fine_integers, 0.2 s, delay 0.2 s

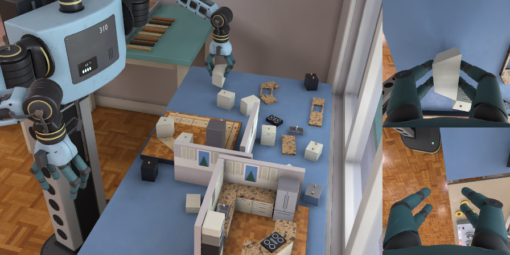R 326 -349 227, 0 0 -100, 99 16 0, 56, tips 19 -36 131, 19 36 131, -19 36 131, -19 -36 131. L 224 541 73, 0 0 -100, 95 32 0, 37, tips 19 26 130, 19 -27 131, -19 -27 131, -19 26 131. Base. Camera 950 -786 894, -44 68 -59, 84 54 0
32636,-34926,22736,-20308,-23954,-12,5552,1858,-3605,13088,1857,3567,13119,-1857,3630,13092,-1857,-3639,13091,22445,54089,7322,-18314,-25494,44,3675,1857,2631,13017,1857,-2664,13103,-1857,-2708,13088,-1857,2645,13062,0,0,0

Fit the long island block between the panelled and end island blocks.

32625,-34977,22730,-20300,-23945,-37,5610,1858,-3638,13107,1857,3602,13122,-1857,3615,13089,-1857,-3690,13083,26114,49027,14101,-20262,-23964,-1,2205,1856,691,12355,1857,430,11805,-1857,310,11925,-1857,-306,11880,-1,0,0
